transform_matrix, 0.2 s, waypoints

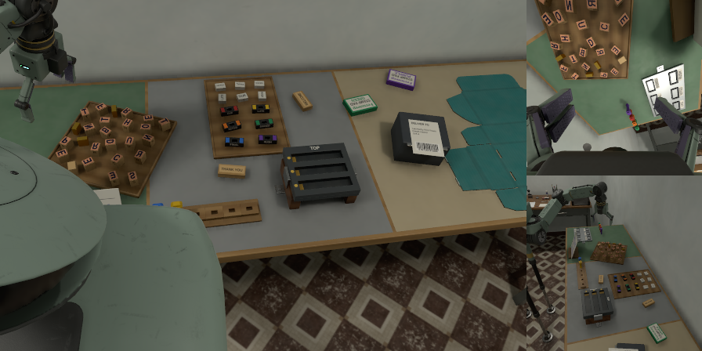R 670 131 214, 7 18 -98, -93 37 0, 120. Base. Camera -33 -188 865, 59 -12 -80, -11 -99 7
matrix: -0.359 -0.931 0.071 0.670 -0.913 0.366 0.180 0.131 -0.194 -0.001 -0.981 0.214; gripper: 0.120
base: 0.000 0.000 0.000

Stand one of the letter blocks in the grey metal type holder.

matrix: -0.732 -0.657 0.183 0.689 -0.639 0.754 0.154 0.109 -0.239 -0.004 -0.971 0.209
